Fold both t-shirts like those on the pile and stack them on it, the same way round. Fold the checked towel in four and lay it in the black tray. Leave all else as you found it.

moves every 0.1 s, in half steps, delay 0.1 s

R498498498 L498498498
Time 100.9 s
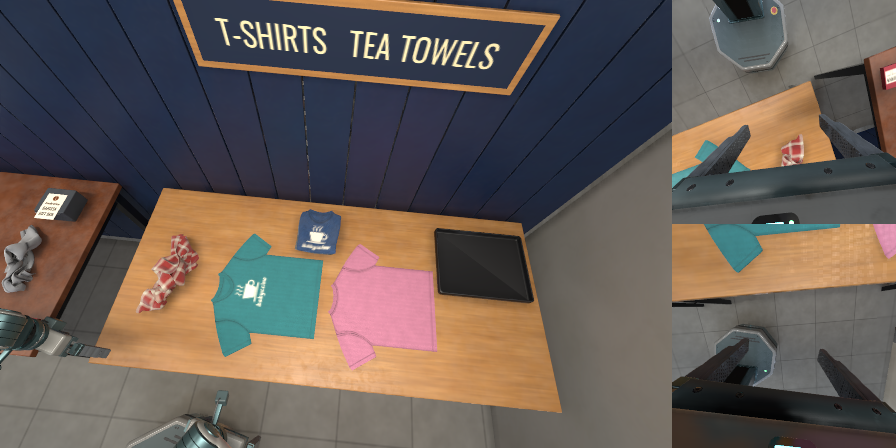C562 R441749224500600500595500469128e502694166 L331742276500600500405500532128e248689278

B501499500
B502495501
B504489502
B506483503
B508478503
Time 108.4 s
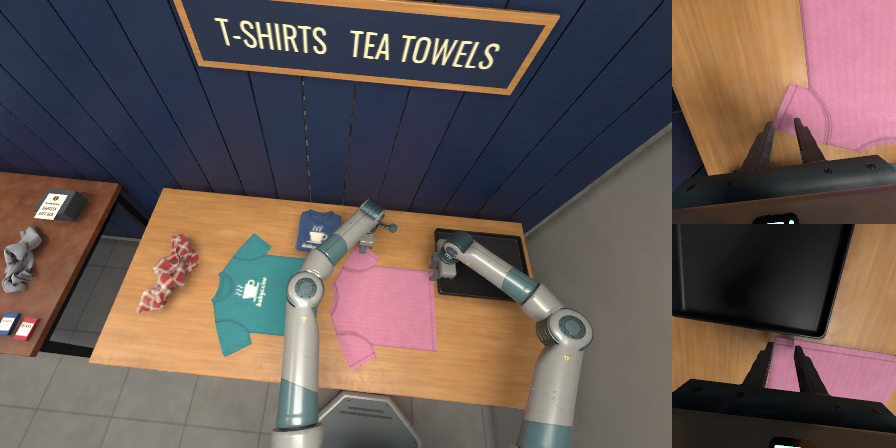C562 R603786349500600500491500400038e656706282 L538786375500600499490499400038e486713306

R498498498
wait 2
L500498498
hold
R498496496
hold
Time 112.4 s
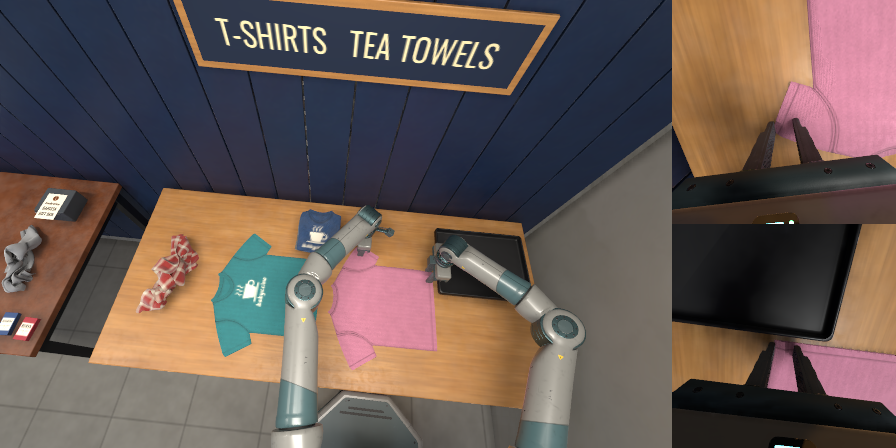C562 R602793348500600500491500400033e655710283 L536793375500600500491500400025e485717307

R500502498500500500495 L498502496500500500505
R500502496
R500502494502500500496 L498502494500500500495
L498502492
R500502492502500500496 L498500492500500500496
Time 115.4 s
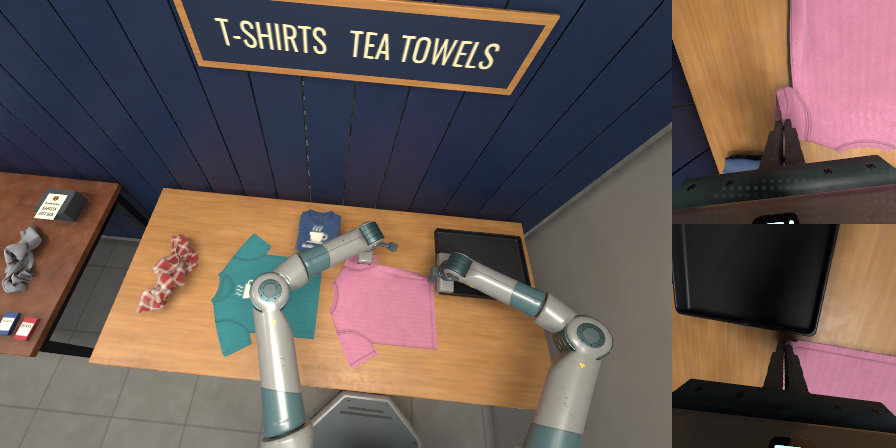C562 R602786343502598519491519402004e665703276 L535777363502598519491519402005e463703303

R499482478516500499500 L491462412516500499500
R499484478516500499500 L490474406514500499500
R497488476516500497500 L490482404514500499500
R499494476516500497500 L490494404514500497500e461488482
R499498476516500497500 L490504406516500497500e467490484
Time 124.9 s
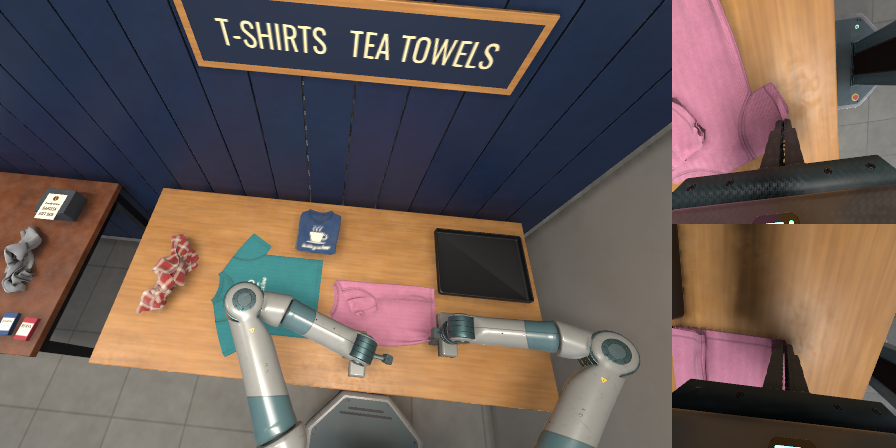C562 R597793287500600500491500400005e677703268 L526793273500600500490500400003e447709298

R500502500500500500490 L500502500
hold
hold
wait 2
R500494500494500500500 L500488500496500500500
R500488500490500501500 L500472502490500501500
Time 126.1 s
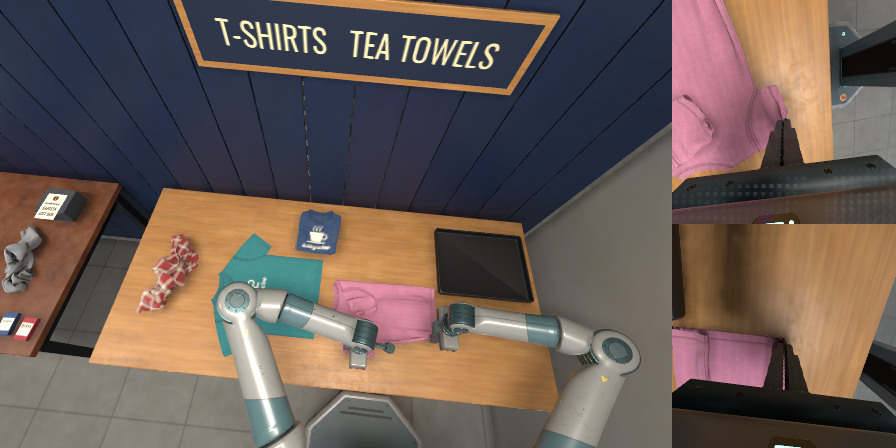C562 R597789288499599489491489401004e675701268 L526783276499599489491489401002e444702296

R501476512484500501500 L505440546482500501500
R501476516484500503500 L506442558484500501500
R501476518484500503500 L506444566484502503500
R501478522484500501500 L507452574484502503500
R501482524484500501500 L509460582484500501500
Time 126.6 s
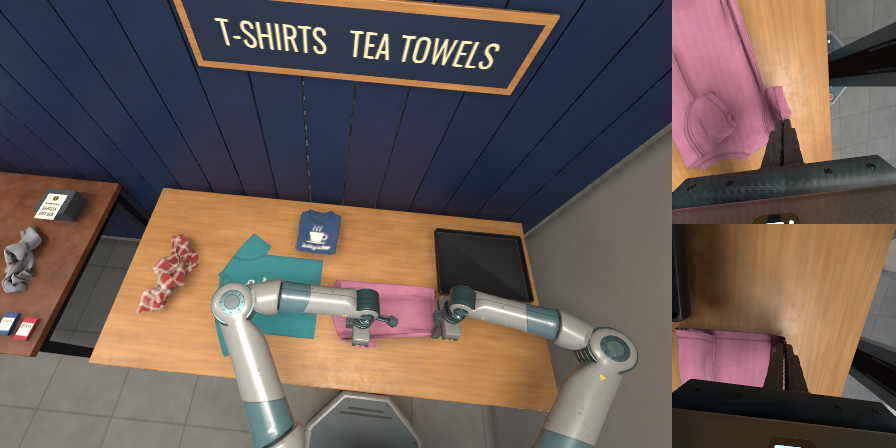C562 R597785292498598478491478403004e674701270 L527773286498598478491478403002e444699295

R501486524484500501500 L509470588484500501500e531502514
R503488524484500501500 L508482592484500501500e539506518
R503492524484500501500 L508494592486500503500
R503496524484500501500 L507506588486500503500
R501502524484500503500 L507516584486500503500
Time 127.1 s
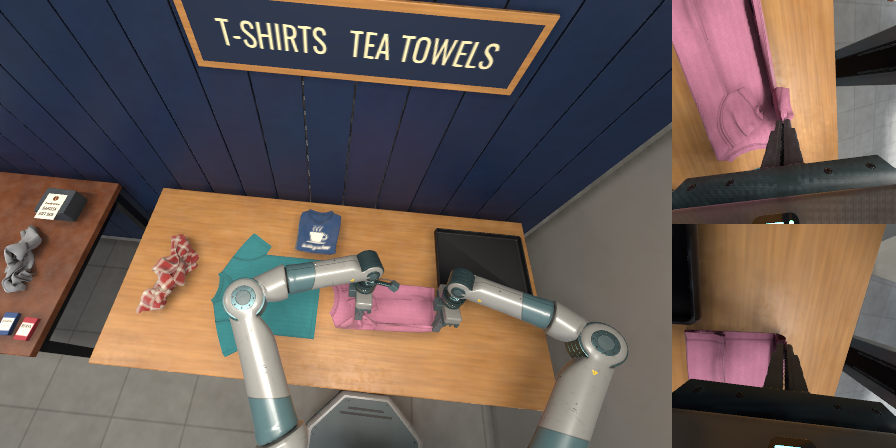C562 R598782297497594466491466406004e669702273 L529768307497594465491465407002e452700299

R501506522484500503500 L507526578486500501500
R501510520484500501500 L506536570486500501500
R501512516484500501500 L506544560486500501500
R501514512484500501500 L505548548486500503500
R501516510484500501500 L502550538486500503500
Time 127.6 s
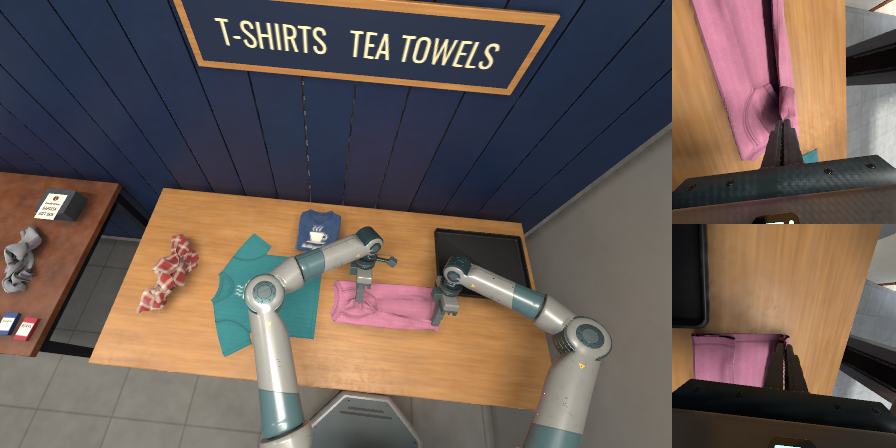C562 R598784301496590456492456410004e666706276 L530774320496590456492456411002e461706302

R500516506484500501500 L502550526484500503500
R500514504484500501500 L501548518484500501500
R500514502484500501500 L501546510484500501500
R498512500484500501500 L500540506486500501500
R500508500 L500528502
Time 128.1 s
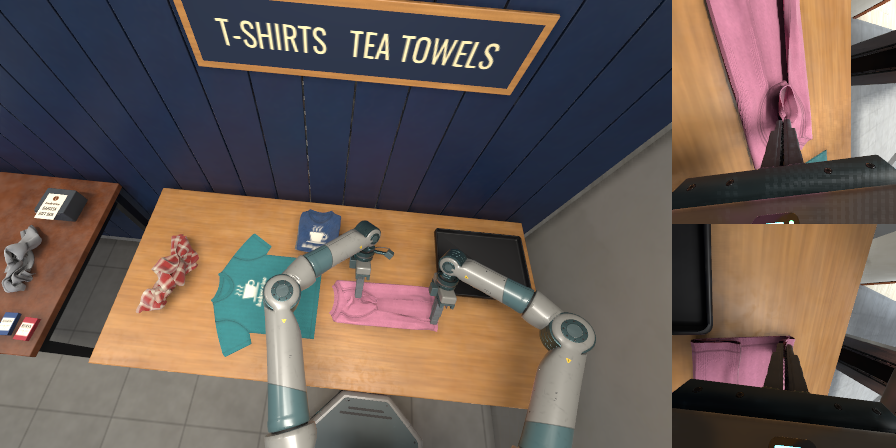C562 R599787303495584446492446416004e661711280 L531784325495584446492445417002e470715305

R500504498494500500500
hold
hold
hold
hold
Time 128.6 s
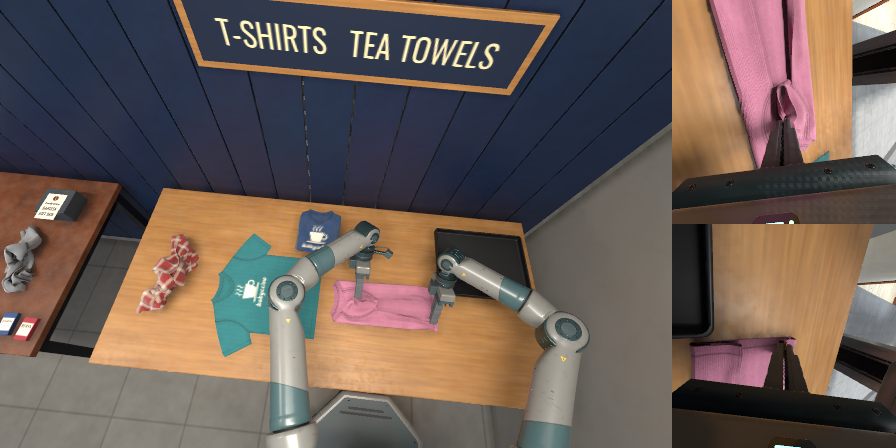C562 R599788303495582443492443418004e659713281 L531787325495582443493443418002e473718305

L500498498498500500500
hold
hold
hold
R498498498500500500510 L498498500500500500512
R500498500500500500524 L498498502500500500526
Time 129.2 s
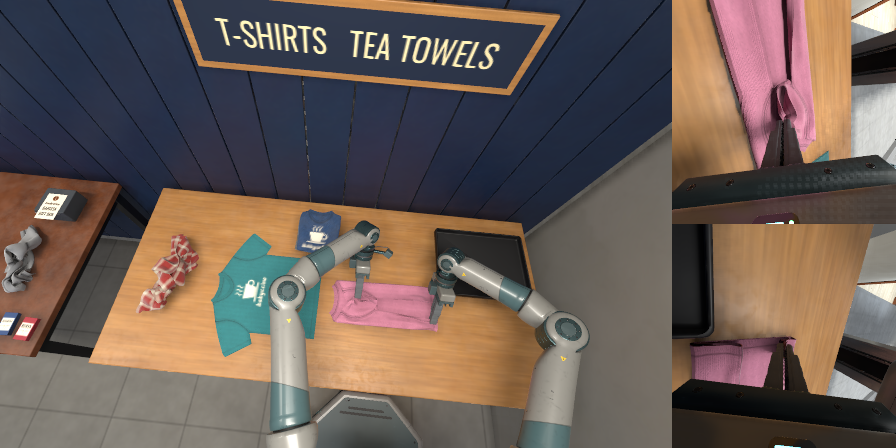C562 R599788303495582443492443418004e659713281 L531787325495582443493442419002e473718305

R500498504 L498498504
R500498506502500500500 L500498506502500500500
R501498510510500499500e496488502 L503498512512500499500
R501500516522500499503 L503498518522500499500
R501500524530500496500 L502498526532500498500
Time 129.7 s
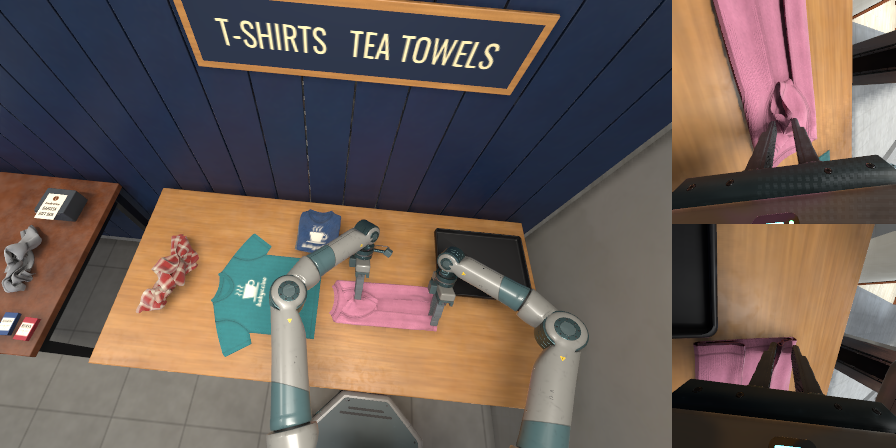C562 R599788305495583445492445417031e659711281 L531787327495583445493445417028e473717305

R502504530534500496500 L502500530534500496504e478470497
R502504534536500496500 L502502536536500496500e476472495
R504504536536500498500 L504502540536500496500
R504500536534498498500 L503500542534500498500
R504498536532498498500 L503498542532498498500
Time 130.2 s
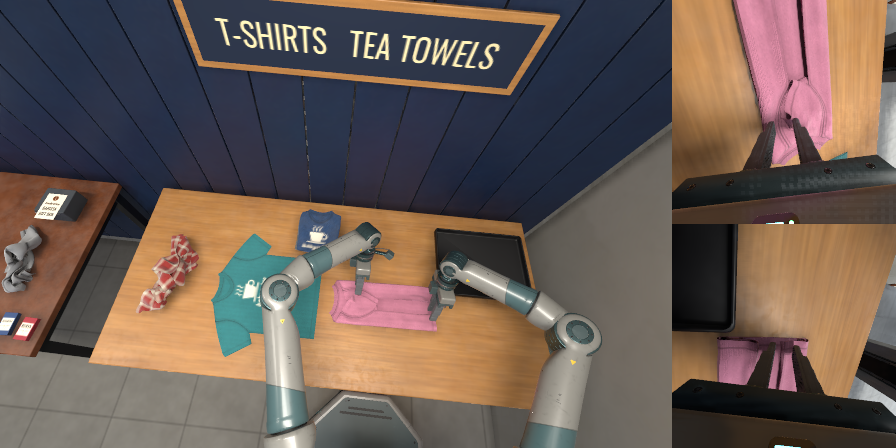C562 R599789310497593464491464407031e663707278 L532788333496593464492464407032e468712305

R502498536530496498500 L505498542530496498500
R502498536530496498500 L505500542530496496500
R502496530530496498500 L506498538530496496500
R503494522528494498500 L506496536528494498500
R504490506522482501500 L514484529520482501500
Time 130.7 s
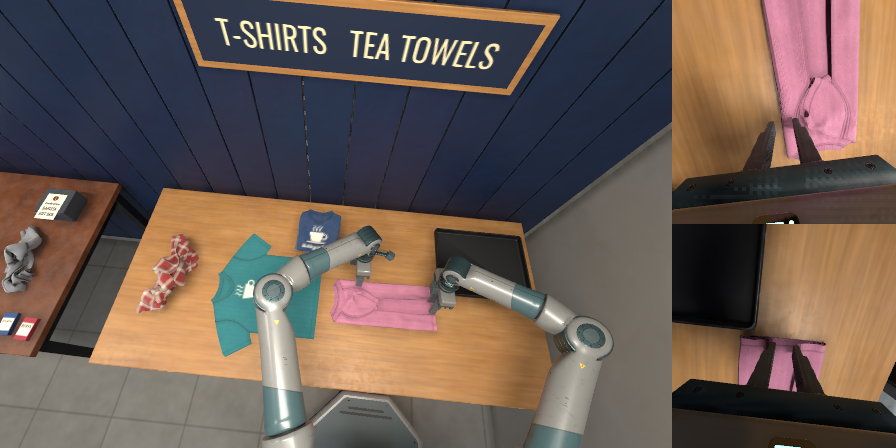C562 R600789318499599487493486401031e666703275 L533788343499599486493486401032e464708303

R506482494516470501500 L524472525510470503500
R509472481512458501500 L539456520502458504500
R510466473510454501500 L551446515500454504500
R512466467508452502500 L563444508498452504500
R510470465508454500500e523480479 L570452502498452504500
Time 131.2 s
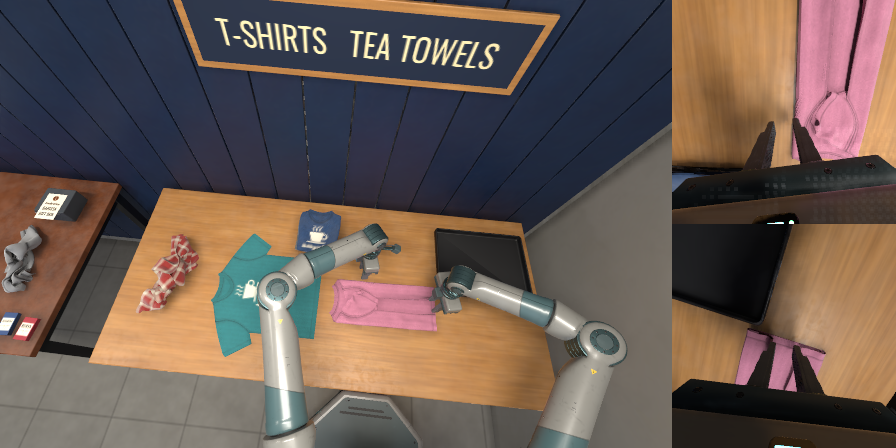C562 R601785317500600498517498401031e672700271 L539781348499600492517492402032e472704305

R504480466508452500500 L578468493498452504500
R500488468508452498500 L585484489498452504500
R496496468508450496500 L595492484498452504500
R494498466508452496500 L607498479498452506500
R492498466508452496500 L617498475498452506500
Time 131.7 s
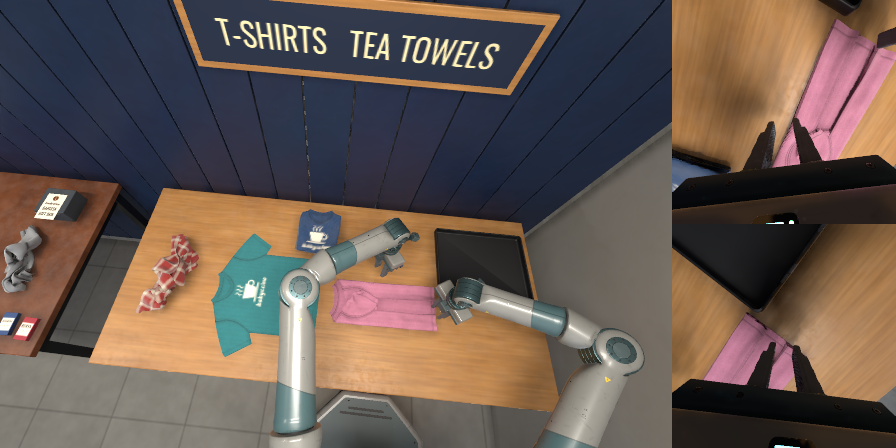C562 R602782310501600504549503413031e675698268 L556776347499599490549492413032e489702306

R492498466508452496500 L622498468498452506500
R492498470508450496500 L620498467498452506500
R492498472510450495500 L614498467498450506500
R493498478510450495500e506496494 L602498468498450504500
R493498484508452496500 L588498469498452504500
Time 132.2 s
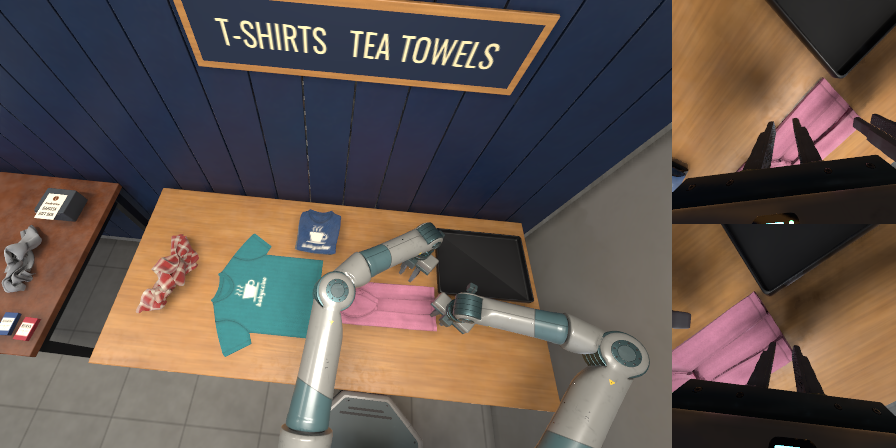C562 R601782304502599510576506435031e677698266 L580776341498599487576493435032e512703303

R493500490506454496500 L572502470498456504500
R494502494502458496500 L560506468500458504500e563506484
R494504498502460494500 L550514467500460504500e551506487
R494508498500462494500 L544522467502462504500
R494510498500462494500 L538528466500462504500
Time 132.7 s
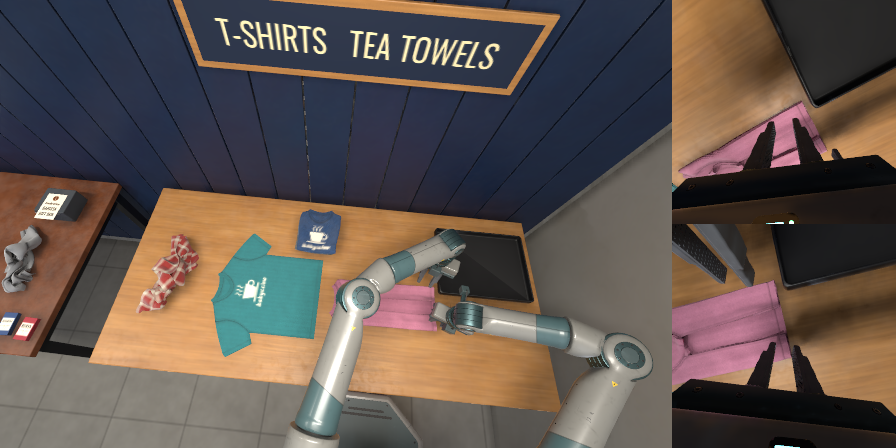C562 R600783303501599514591505459031e678697266 L594777336498599486591496459032e522703300

R494514498500462494500 L534534464500462506500
R494514498500462496500 L528540462500462506500
R494514498500464496500 L518540463500464506500
R494510498500474496500 L508530471500474502500
hold
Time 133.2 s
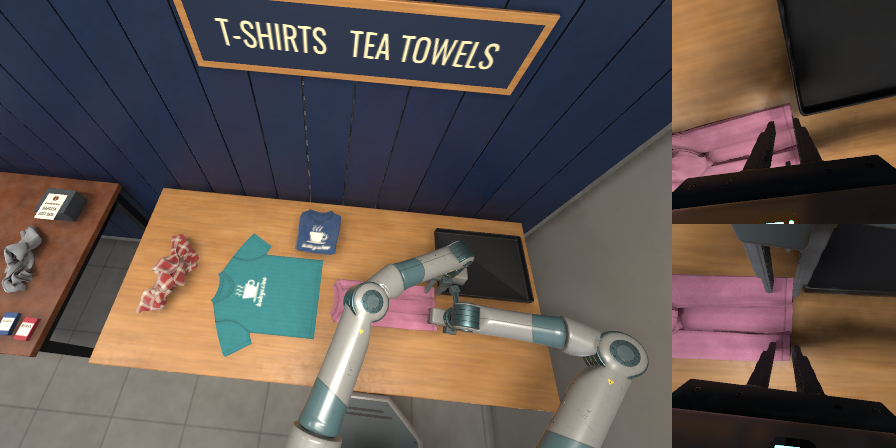C562 R600786303501599514599501485031e677699267 L601785329498599486599500485032e527706299

hold
hold
R500498498
hold
hold
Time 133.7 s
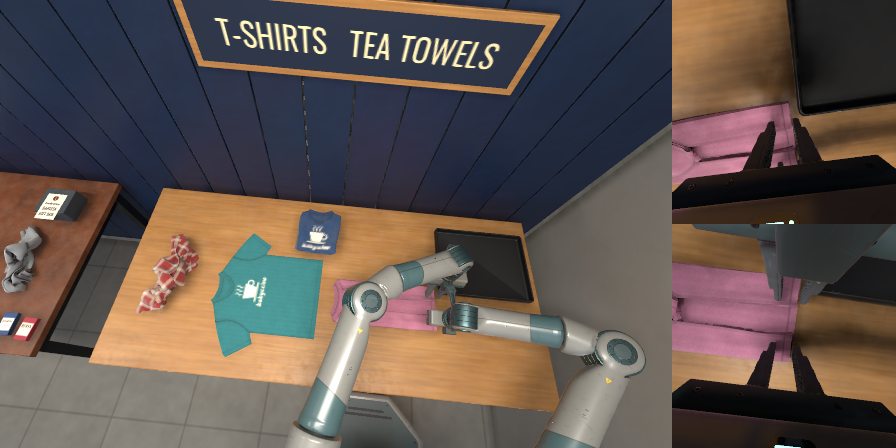C562 R599786303501599514600500491031e676700267 L601787327499599486600500491032e526707299

hold
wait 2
R498508498500500502503 L496506500502500502503
R496516498500500504505 L496514500502500504504
R496522498500500506500 L496520500500500506500
R496522500500500506500e506516498 L496522498500500506500
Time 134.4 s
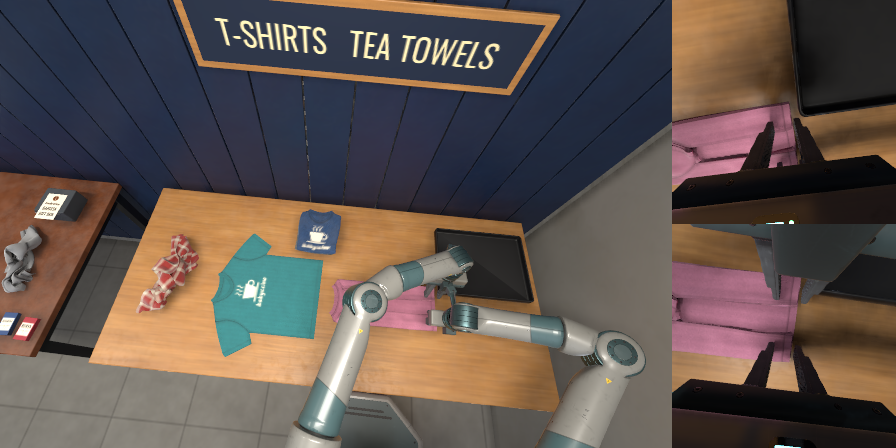C562 R599788303500599514600501491036e677701267 L601788327498599486600501491036e527708299

R496520500500500506500 L496520498500500506500
R496516498500500506500 L494518498500500506500
R498514498 L496512498500500504503
R498510498502500502503 L498510498500500502503
L498506498502500502497
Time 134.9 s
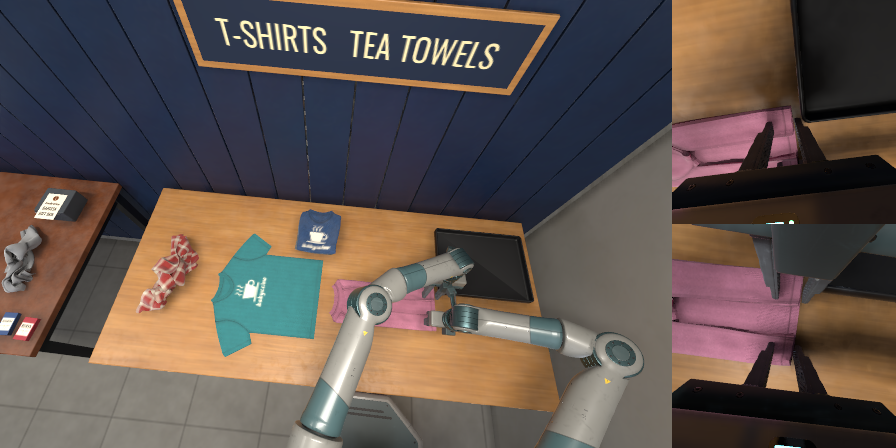C562 R599792303496599514599505491036e679704266 L601792328494599486599505491039e530710298

hold
R498502498500500500500
L498500498
hold
hold
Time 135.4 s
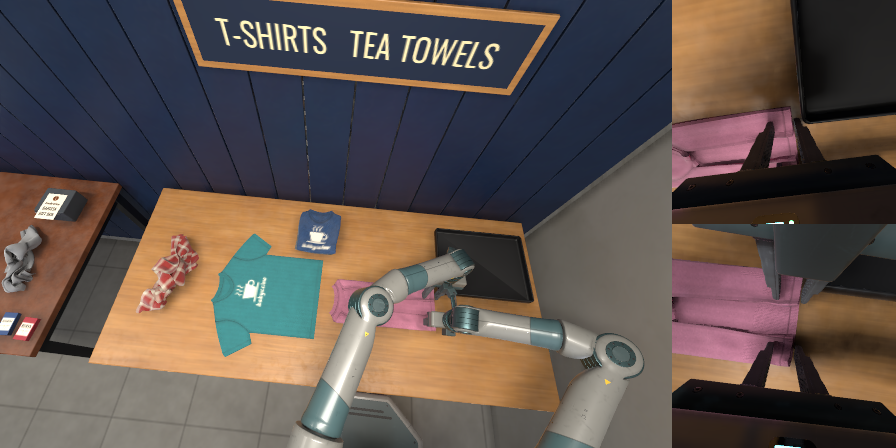C562 R599792303496599515599506491039e679704266 L601793328493599487599506491037e531710298

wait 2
R496502498 L496500498
R494502498500500498496 L494500498500500498497
R492502498 L492500498
R492504498500500498492 L490500499500500498492
R492504498 L490500499
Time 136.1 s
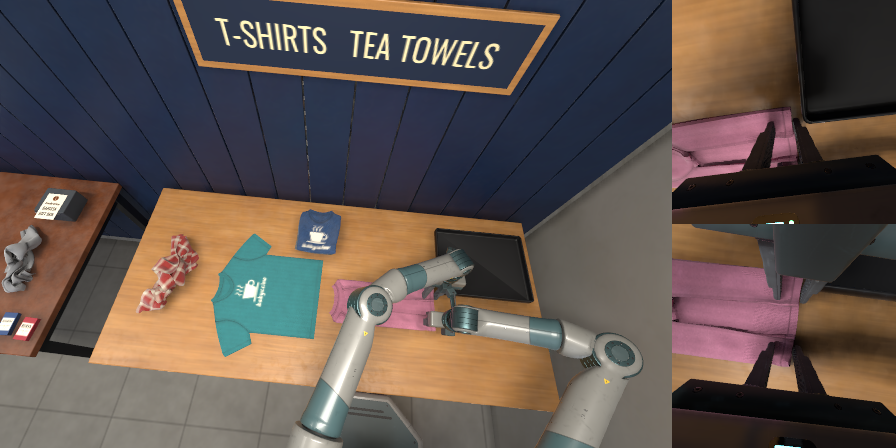C562 R598792303496599515599506491028e678704266 L600793328493599487599505491028e530710298

R492504498500500500497 L492502498500500500497
R490504499 L490502499
R490504499500500500496 L490502499500500500496
R490504499 L488500501
R492504498500500498496 L488502501498500500495
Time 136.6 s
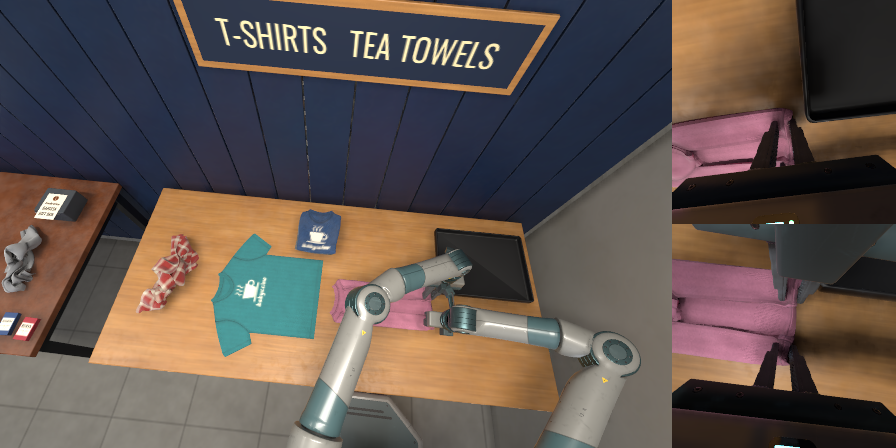C562 R596792303495599515599506491020e677704267 L599793328493599487599505491021e528709299

R492504498
R494504498 L492502498
hold
R496504498498500500496 L492502498500500500497
R496504498
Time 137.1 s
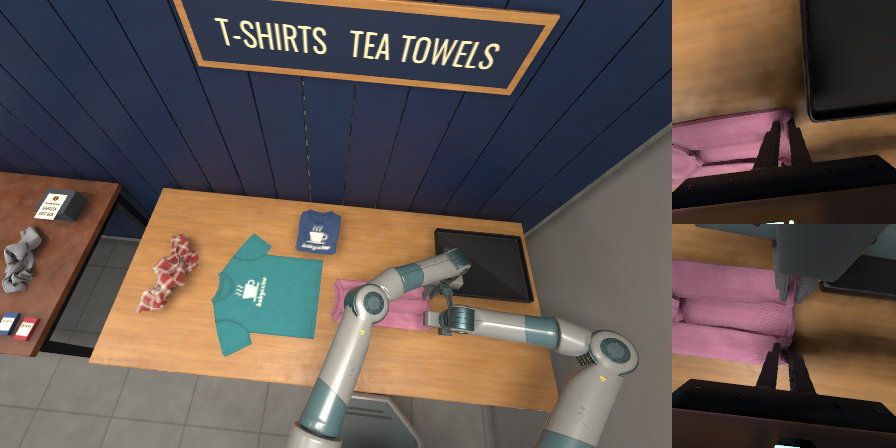C562 R596792303496599515599506491013e676704268 L598792328493599486599506491014e528710299

hold
R498504498
hold
R496504498500500498494 L496502500500500500493
R498504498500500498494 L496502500500500500493
hold
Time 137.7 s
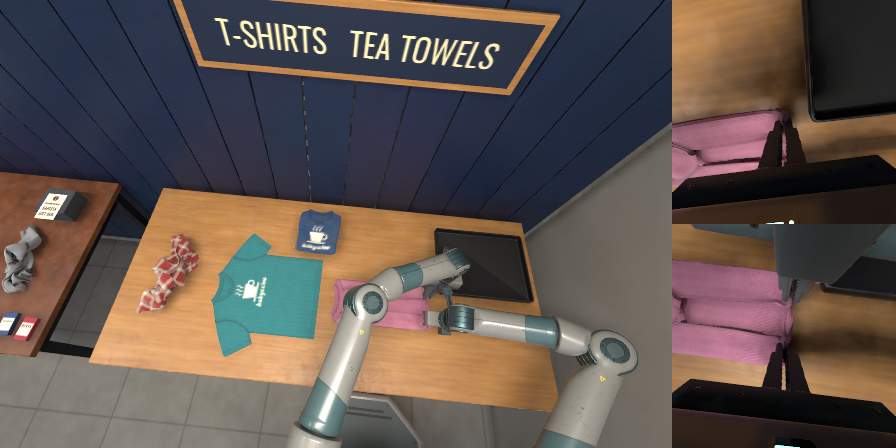C562 R595792304496599514599506491006e676704269 L597792328493599486599506491007e527710299

hold
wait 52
R498490498500500496500 L496488498500500496500
R496474498500500494500 L496472498500500494500
R492460498500500492490 L492458498499500490500
R488450497499500490500 L490450499499500490500
